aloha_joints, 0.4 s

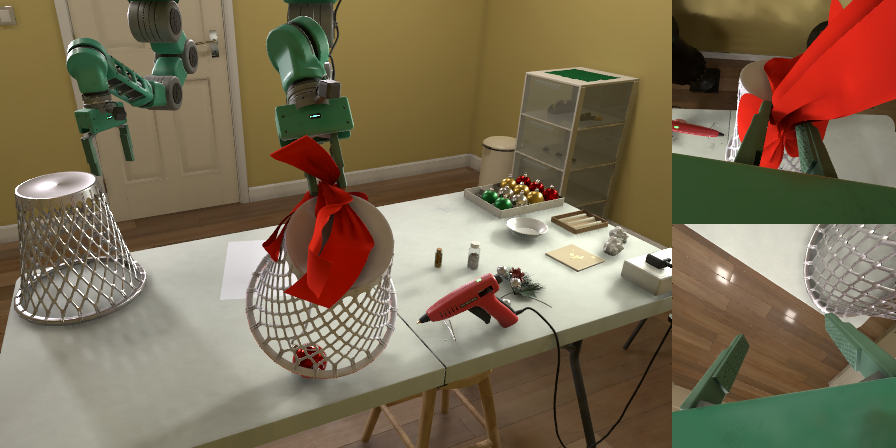R joints -10 -45 92 72 114 160 -145, 375 -153 233, 1 7 -100, 100 -7 0, 104. L joints 18 34 42 44 138 99 -22, 697 509 360, 51 37 -77, 50 -86 -8, 32. Torso joints 443. Base. Camera 1401 744 665, -86 -27 -43, -30 95 -1
[0.310, 0.601, 0.733, 0.763, 2.407, 1.732, -0.387, 0.31, -0.174, -0.784, 1.601, 1.251, 1.983, 2.798, -2.528, 1.00, 0.443, 0.000, 0.000, 0.000]

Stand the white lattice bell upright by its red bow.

[0.358, 0.481, 0.779, 0.884, 2.444, 1.716, -0.308, 0.00, -0.175, -0.782, 1.599, 1.251, 1.984, 2.796, -2.526, 1.00, 0.444, 0.000, 0.000, 0.000]
